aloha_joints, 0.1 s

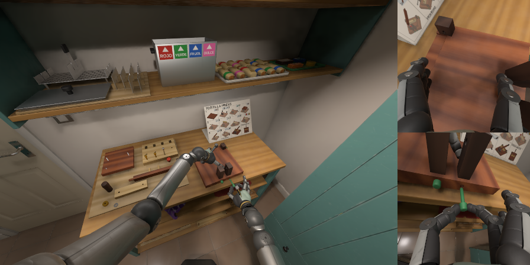R joints -22 3 -1 101 -4 -18 65, 520 -216 31, 87 9 -49, 30 -87 38, 8, tips 0 -14 144, 23 78 145, 0 12 146, -23 79 145. L joints 33 -8 -24 54 -27 -44 88, 693 -111 78, 45 -48 -75, -80 -59 -10, 126, tips 0 75 145, 23 -74 146, 0 -74 147, -23 -74 146. Torso joints 922. Base. Head 0 41. Camera 138 -1 797, 75 0 -66, 0 -100 0
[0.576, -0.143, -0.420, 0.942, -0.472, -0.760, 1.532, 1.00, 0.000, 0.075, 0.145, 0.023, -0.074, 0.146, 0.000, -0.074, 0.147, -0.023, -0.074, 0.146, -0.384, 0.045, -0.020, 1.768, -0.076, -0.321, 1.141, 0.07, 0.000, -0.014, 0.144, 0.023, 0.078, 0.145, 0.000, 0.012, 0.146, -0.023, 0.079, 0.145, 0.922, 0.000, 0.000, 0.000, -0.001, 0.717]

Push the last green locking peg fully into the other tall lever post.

[0.574, -0.144, -0.427, 0.913, -0.454, -0.730, 1.516, 1.00, 0.000, 0.075, 0.145, 0.023, -0.074, 0.146, 0.000, -0.074, 0.147, -0.023, -0.074, 0.147, -0.377, 0.037, -0.015, 1.763, -0.080, -0.324, 1.160, 0.00, 0.000, 0.011, 0.130, 0.023, 0.078, 0.145, 0.000, -0.027, 0.120, -0.023, 0.080, 0.145, 0.922, 0.000, 0.000, 0.000, -0.001, 0.717]
